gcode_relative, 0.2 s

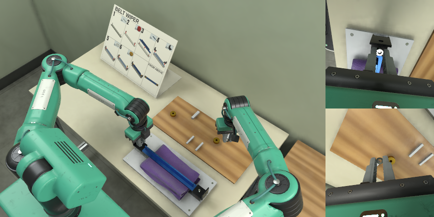R 681 -107 86, 0 0 -100, -74 67 0, 14. L 449 157 60, 0 0 -100, 100 0 0, 14. Base. Camera 20 -370 1131, 45 42 -79, 67 -74 -1

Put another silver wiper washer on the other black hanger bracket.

T1 G91 G1 X-33.6 Y-5.4 Z10.0 A0.0 B-0.1 C7.4 S0.1
T2 G91 G1 X0.0 Y0.0 Z0.0 A0.0 B0.0 C0.0 S0.0
